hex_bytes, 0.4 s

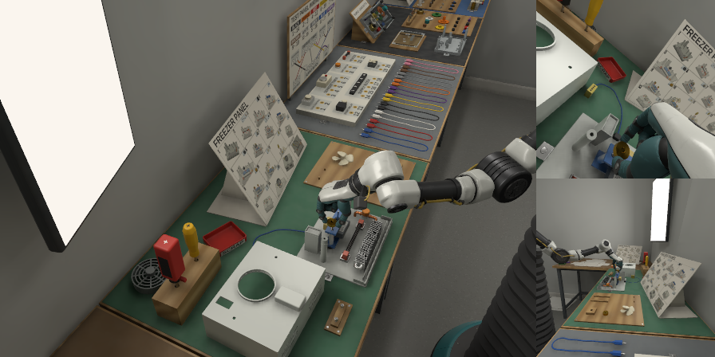R 138 825 803, 0 100 0, -89 0 45, 11, tips 16 28 124, 16 64 126, 7 44 65, -10 42 58, -21 41 53. Base. Camera 927, -2 64 76, 100 3 0

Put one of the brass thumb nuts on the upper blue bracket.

7FF7F5825800800800FFF80080080080080080080080380F80280080F800800800800800800
